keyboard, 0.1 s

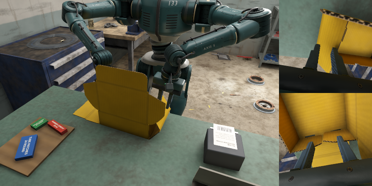R -149 510 711, -1 100 -2, -39 -2 -92, 50. L 95 452 615, -11 99 4, -91 -12 39, 25. Base. Camera 592, 0 55 84, 100 0 0

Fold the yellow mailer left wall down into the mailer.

R> x1 L> a6 f4 w2 i1 j1 z17
